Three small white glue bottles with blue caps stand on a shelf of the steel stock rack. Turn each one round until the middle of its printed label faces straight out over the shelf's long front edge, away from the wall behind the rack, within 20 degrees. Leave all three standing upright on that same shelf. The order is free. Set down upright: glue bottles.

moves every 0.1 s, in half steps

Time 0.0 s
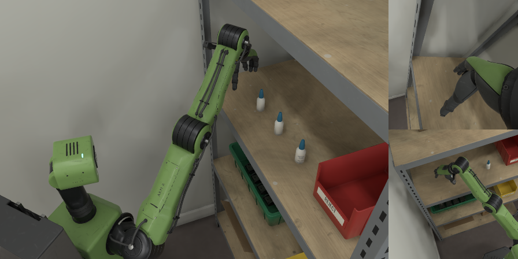C543 R530658485500600500547500588096t515488623i521606624m504606625r487607622e488658419

Rt500501500i500499500m500499500r500499500
R495502507501498497500t500509501i500491501m500491500r500491500
R491508519500496493500t500511501i500487501m500488500r500488500
R482514532502494487500t500515501i500486501m500488500r500488500
R472520540504492484500t500513500i500488500m500488500r500488500
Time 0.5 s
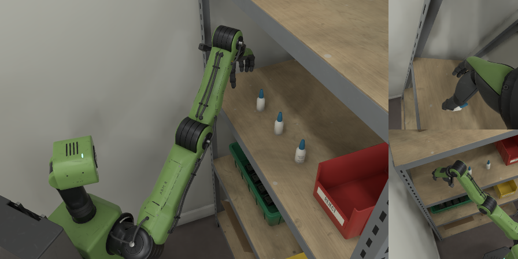C543 R527660490507600502543496590076t515501624i521591626m504594625r488594622e489665426

R463520540508490482500t500513500i500488500m500488500r500488500
R454520536513486479500t500513500i500489500m500488500r500488500
R445522532519484477500t500506500i500495500m500489500r500490500
R436528529521484476500t500504500i500495500m500495500r500495500
R429534521524482477500t500503500m500496500r500496500
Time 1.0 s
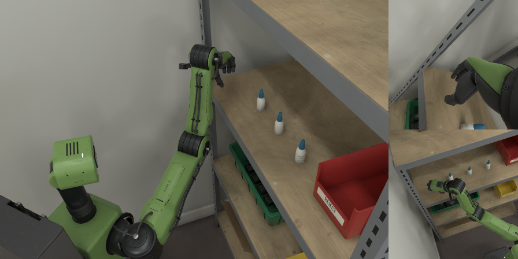C543 R514667499526595519527474593049t515514624i521579626m504579625r488579622e487691441

R423542511525480479500t500506499i500495499
R419554501525478479500t500501500i500499500
R422570490524478481500t500501500
R425586479522478482500t500499500
R434600471517480485500
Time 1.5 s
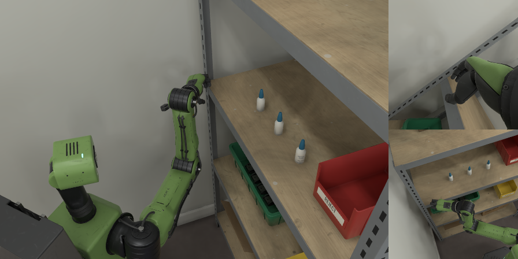C543 R494685498536581546502450587045t515517624i521577626m504577625r488577622e477725449

R447608469508484490500
R463614468499488494500
R476616470493490495500
R486618471488492495500
R491618473483494498500
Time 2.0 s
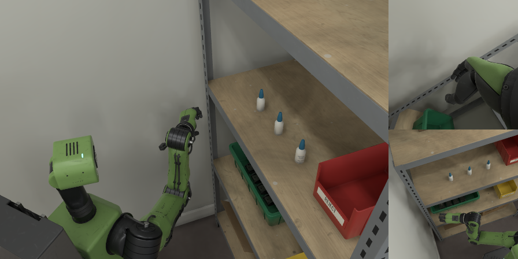C543 R486716489536581547490453588045t515517624i521577626m504577625r488577622e465756442

R497616472481498499500
R501616467479500500500
R505594469483500498500
R506564478487500498500
R505534488
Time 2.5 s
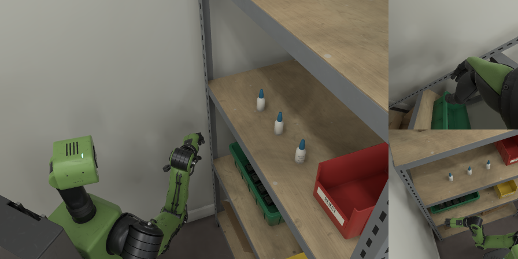C543 R487741482536586535489466594045t515517624i521577626m504577625r488577622e459774429

R501512495
hold
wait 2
R501498502
R500492500e501492502
R500486500e500484500
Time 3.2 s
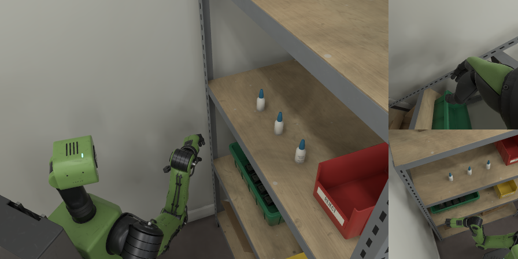C543 R487741481536586535489467594045t515517624i521577626m504577625r488577622e459775428

R500478500e500478500
R500474500e500472500
R500468500e500466500
R500462500e500460500
R500454500e502456503
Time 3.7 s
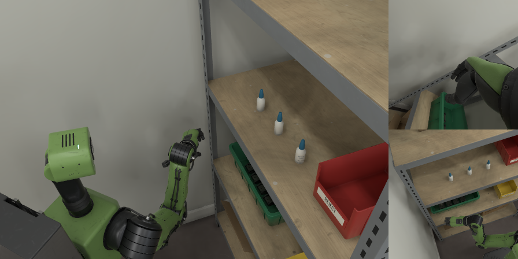C543 R487733481536586535489467594045t515517624i521577626m504577625r488577622e459767428

R500450500e504452507
R500454500e503454505
R500460500e501460502
R500462500e500462500
R500462500e500462500
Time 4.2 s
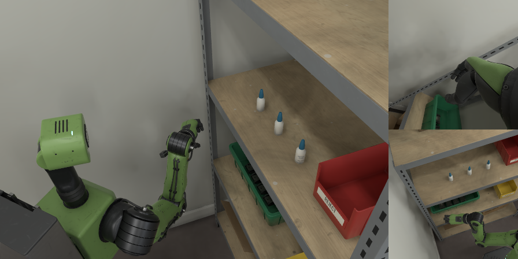C543 R487721481536586535489467594045t515517624i521577626m504577625r488577622e460755429

R500464500e499462498
R500462500e499462498
R500460500e500458500
R500460500e500460500
R500462500e499462498
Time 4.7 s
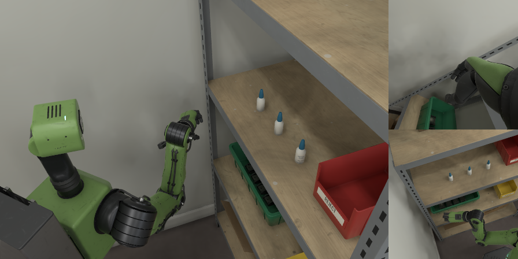C543 R487710481536586535489467594045t515517624i521577626m504577625r488577622e460744429

R500460500e500460500
R500460500e500460500
R500460500e500460500
R500462500e499460498
R500458500e501458502
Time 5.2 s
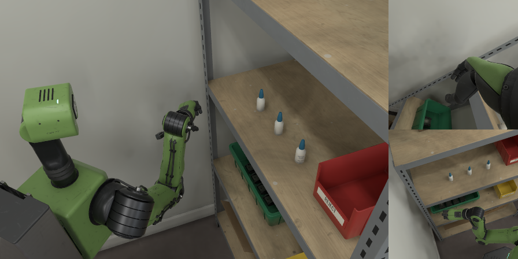C543 R487699481536586535489467594045t515517624i521577626m504577625r488577622e460733429

R499462498e500460500
R500462500e500462500
R500462500e500462500
R500460500e501460502
R500464500e499462498
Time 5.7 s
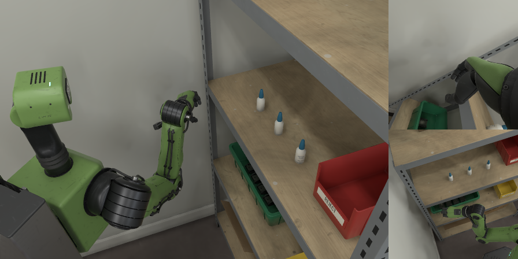C543 R487689481536586535489467594045t515517624i521577626m504577625r488577622e460723429

R500464500e499462498
R500462500e499462498
R500458500e501458502
R500458500e501458502
R500460500e500460500
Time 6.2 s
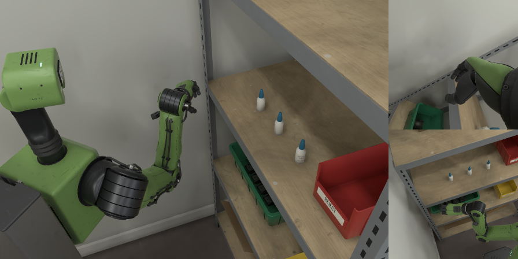C543 R487678481536586535489467594045t515517624i521577626m504577625r488577622e460712429

R500464500e499462498
R500464500e499462498
R500460500e500460500
R500458500e501458502
R500462500e500460500
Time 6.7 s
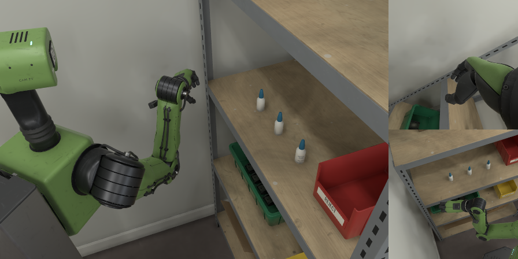C543 R487667481536586535489467594045t515517624i521577626m504577625r488577622e460701429

R500462500e499462498
R500460500e500458500
R500460500e500460500
R500460500e500460500
R500460500e500460500
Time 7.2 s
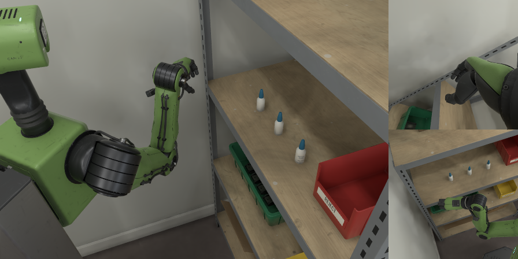C543 R487657481536586535489467594045t515517624i521577626m504577625r488577622e460691429

R500460500e500458500
R500460500e500458500
R500460500e500460500
R500462500e499462498
R500468500e497466495
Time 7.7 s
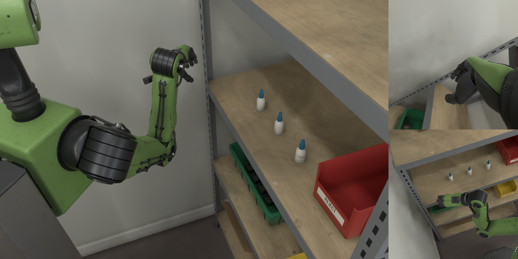C543 R487646481536586535489467594045t515517624i521577626m504577625r488577622e460680429

R499476498e495472491
R499482498e497480495
R500488500e499488498
hold
hold
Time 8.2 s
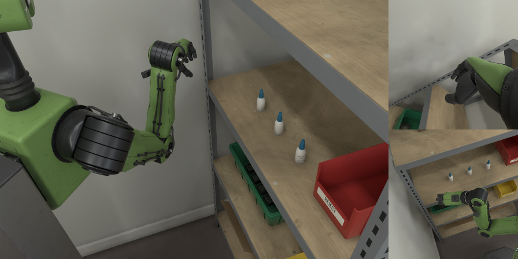C543 R487642481536586535489467594045t515517624i521577626m504577625r488577622e459675428

hold
hold
hold
R500492500e501490502
R500478500e501478502
R500464500e501464502
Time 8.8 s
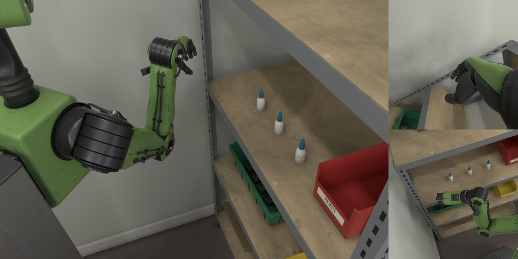C543 R487639481536586535489467594045t515517624i521577626m504577625r488577622e459673428

R500452500e503454505
R500450500e506450506
R500454500e502454503
R500458500e501458502
R500462500e500462500
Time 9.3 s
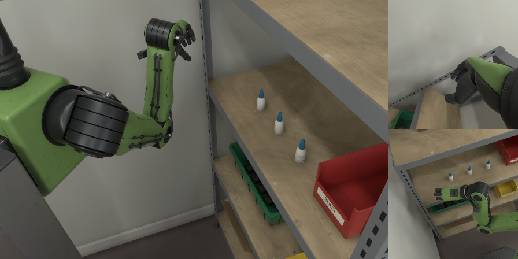C543 R487626481536586535489467594045t515517624i521577626m504577625r488577622e460661429

R500462500e500462500
R500464500e499462498
R500462500e499462498
R500460500e500458500
R500458500e500458500
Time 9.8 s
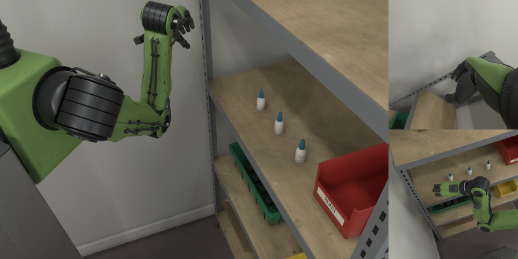C543 R487615481536586535489467594045t515517624i521577626m504577625r488577622e460650429

R500468500e497466495
R499482498e495480491
Re497492495
R500500500
R501500502
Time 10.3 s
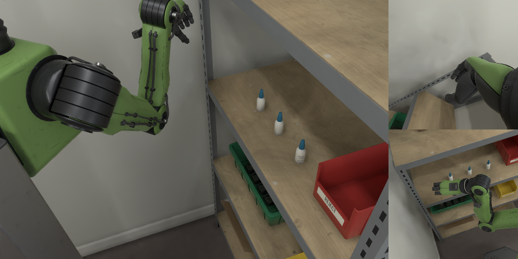C543 R487612481536586535489467594045t515517624i521577626m504577625r488577622e459646428

hold
hold
R522514498499514510500
R547534498499528519500
R574554496500542528500
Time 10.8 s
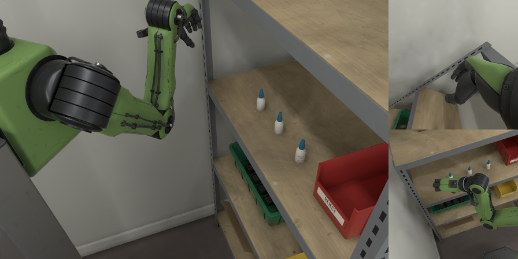C543 R493617481532590530506467594045t515517624i521577626m504577625r488577622e463648425

R590564496499552533500
R598570493501556537500
R597572492502556536500
R593572489503556533500
R595572488505558532500
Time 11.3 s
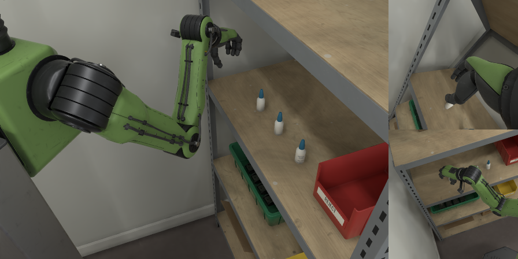C543 R518637479513597518561478576045t515517624i521577626m504577625r488577622e481652410

R596572485508560533500
R597574483508560533500
R594576482508560530500
R588574481509558527500
R569558483508546521500
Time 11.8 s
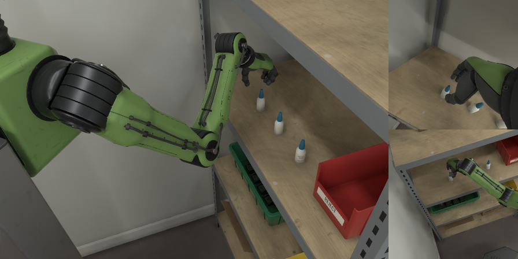C543 R542657475496597523595497531045t515517624i521577626m504577625r488577622e493651399

R546536487505532513500
R524516493501516506500
hold
hold
hold
hold
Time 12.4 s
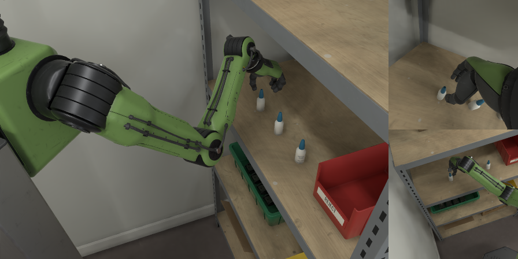C543 R546660474494597525598500521045t515517624i521577626m504577625r488577622e495650398

R501514497510508501500
R501530495520516502500
R499548494532522502500
R498556497537522504500
R497556502534514503500
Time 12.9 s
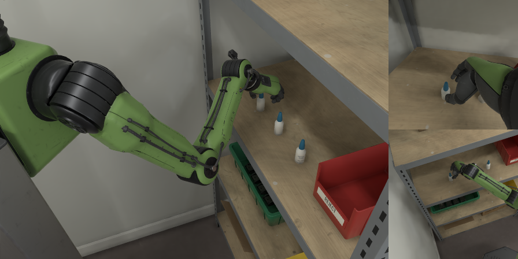C543 R546671474498588547600500505045t515517624i521577626m504577625r488577622e491656389

R498546508526508501500
R498536513517502502500
R498526513510500501500
R499516510504498500500
R500508504
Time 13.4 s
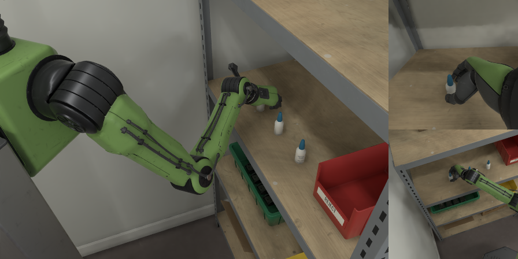C543 R546678477498582557600500504045t515517624i521577626m504577625r488577622e488659384

R501504502
hold
hold
Rt500504501i500495500m500496500r500496500
Rt500511501i500488500m500488500r500488500
Rt500503500i500498500m500499500r500494500
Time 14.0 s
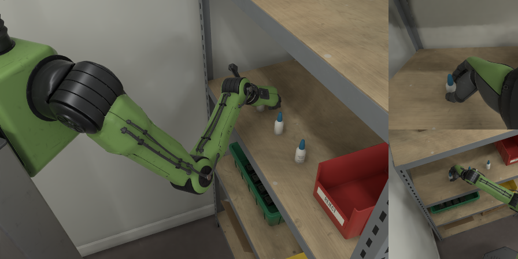C543 R546679477498582557600500504032t515523625i521570626m504570626r488570622e488659385

Rt500502500i500497500m500498500
Rt500501500i500498500m500499500r500497500
Rt500505499i500495499
Rt500503500i500496500m500497500
Rt500503499
